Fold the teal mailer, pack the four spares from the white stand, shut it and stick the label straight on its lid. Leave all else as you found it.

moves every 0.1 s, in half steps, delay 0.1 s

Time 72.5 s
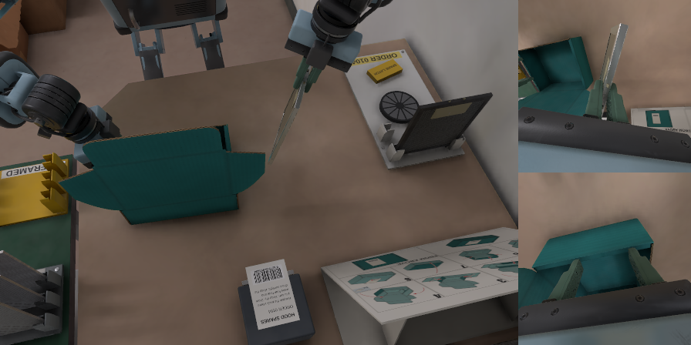C560 R427678359526596504483500599070e342627388 L517631372474596497594525476008e562601440

L396510471507468520500e467504465
L394512470508468522500e466506466
L396516471507472520500
L401526475506478519500
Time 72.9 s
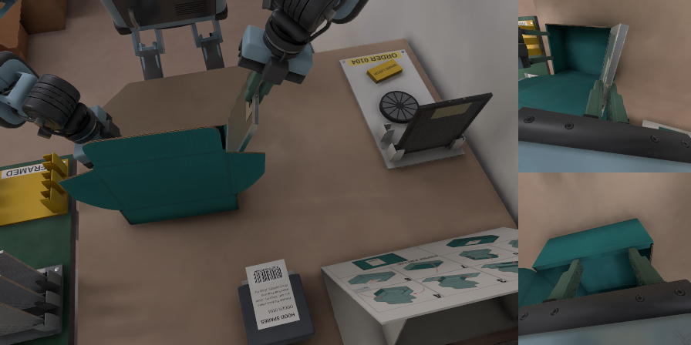C560 R427678359526596504483500599070e342627388 L494633365461592495592539502008e554601432

L408536476503484519500
L416548480500492516500
L425554483499498514500e473530475
L430556484498500513500
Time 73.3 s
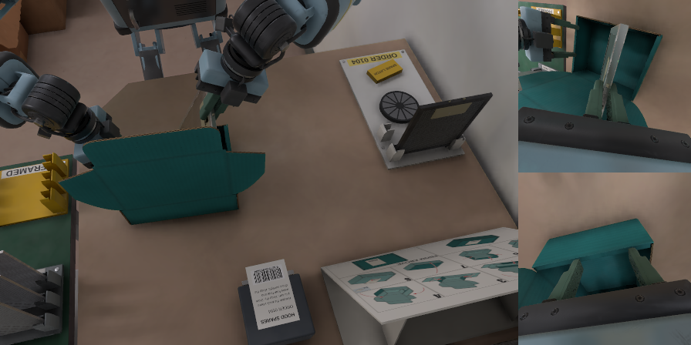C560 R426678359526596504483500599070e342627388 L474640360451587492585550514008e547607425

L437556486498498510500
L445554489498500507500
L454546490498500504500
L461542492500500503500
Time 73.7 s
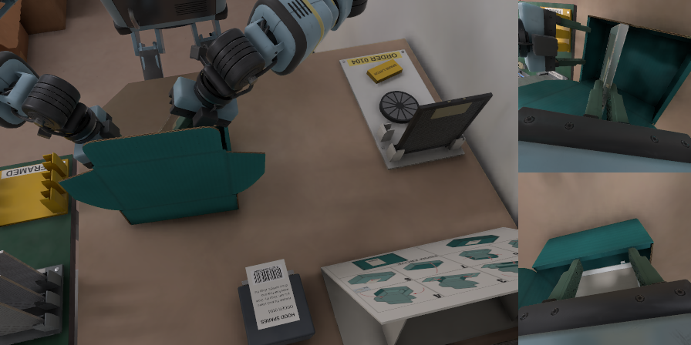C560 R427678359526596504483500599070e342627388 L460652357444583491582556514008e541614420

L467540492
L469540492
L476530494
L487514498
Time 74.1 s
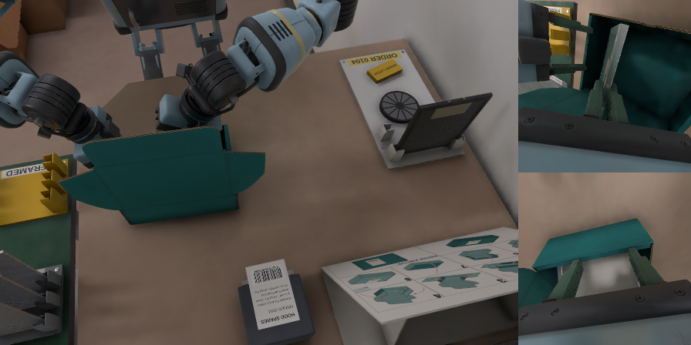C560 R427678359526596504483500599070e342627388 L452661356444582491581557514008e536619417

hold
hold
L503506497500500500540
L506512498500500500540e504498502
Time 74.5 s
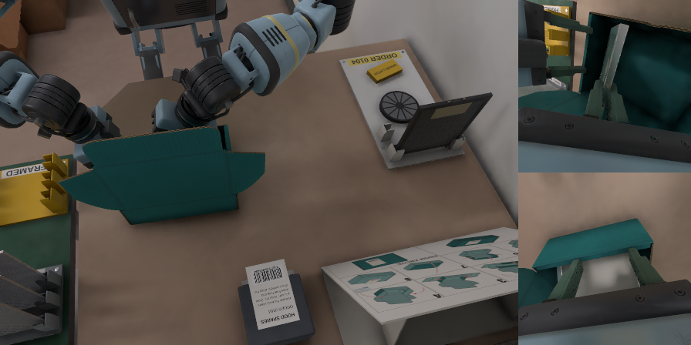C560 R427678359526596504483500599070e342627388 L451663356444582491581557513008e535620417

L510520499500500497540
L510522499502500493540
L507528499502500487540
L504532499503500482540
